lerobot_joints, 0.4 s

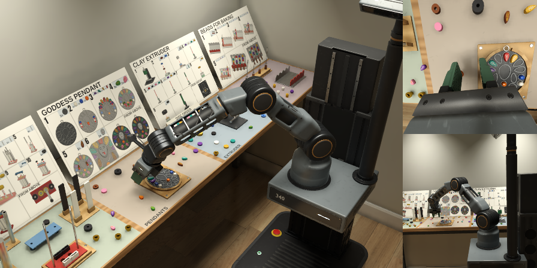R joints 37 40 78 -30 44 -116, 507 -420 850, 7 -49 -87, -99 -13 0, 38. Torso joints 359. Base. Camera 1399 518 1879, -66 -50 -56, -60 80 0
{"j1.pos": 37.1, "j2.pos": 40.2, "j3.pos": 77.6, "j4.pos": -30.1, "j5.pos": 44.4, "j6.pos": -116.1, "grip.pos": 40, "t1.pos": 358.8, "forward.pos": 0.0, "left.pos": 0.0, "turn_left.pos": 0.0}

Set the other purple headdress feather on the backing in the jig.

{"j1.pos": 33.4, "j2.pos": 48.9, "j3.pos": 66.3, "j4.pos": -26.0, "j5.pos": 27.2, "j6.pos": -143.0, "grip.pos": 40, "t1.pos": 358.8, "forward.pos": 0.1, "left.pos": 0.0, "turn_left.pos": 0.0}
